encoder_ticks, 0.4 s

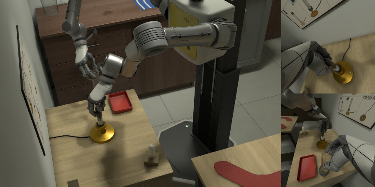R joints 118 58 -146 107 -148 -25 -78, 522 -189 188, -32 34 -88, 73 68 0, 34, tips 14 25 134, 25 75 136, 6 75 135, -11 46 61. L joints 109 32 -124 119 55 -64 142, 609 37 156, 0 0 -100, -94 -34 1, 21, tips 15 -31 134, 26 -69 135, 7 -68 135, -11 -47 60. Torso joints 733. Base. Camera 984 1162 1228, -36 -68 -64, -86 50 -5
3388,2710,386,3262,366,1758,1158,34,14,25,134,25,75,136,6,75,135,-11,46,61,3292,2410,638,3398,2676,1318,3665,21,15,-31,134,26,-69,135,7,-68,135,-11,-47,60,733,0,0,2048

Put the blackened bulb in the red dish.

3389,2710,386,3263,366,1758,1158,20,14,47,128,25,64,133,6,64,131,-11,45,61,3298,2413,641,3401,2682,1317,3659,6,16,-52,128,24,-60,132,6,-58,131,-11,-46,61,733,0,0,2048
